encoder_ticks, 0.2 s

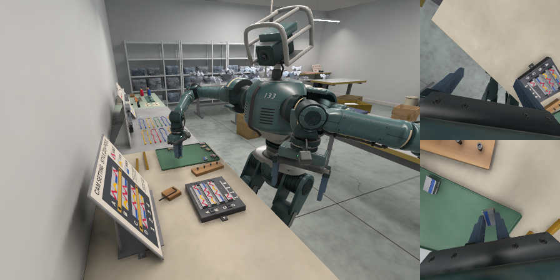R joints 87 74 -106 120 -101 74 -70, 365 -323 73, 1 0 -100, 88 47 1, 21. L joints 136 90 -121 133 -80 100 -113, 297 349 232, 0 0 -100, 39 -92 0, 110. Torso joints 420. Base. Camera 752 634 574, -49 -79 -38, -85 53 0
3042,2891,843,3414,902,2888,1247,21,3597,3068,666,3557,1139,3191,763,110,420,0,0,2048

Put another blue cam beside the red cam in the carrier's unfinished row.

3018,2787,862,3462,881,2910,1481,12,3598,3069,666,3557,1138,3190,762,110,420,0,0,2048
